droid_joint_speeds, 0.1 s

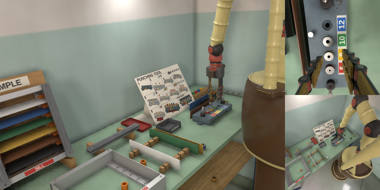R joints -2 20 44 102 0 14 -108, 469 13 948, 0 0 -100, -94 -35 0, 42. Torso joints 417. Base. Camera -640 997 1483, 86 -40 -33, -44 -89 -7

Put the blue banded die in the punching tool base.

[-0.43, -0.20, 0.12, 0.30, 0.01, -0.21, 0.42, 0.68, 0.000, 0.000, 0.000, 0.00]
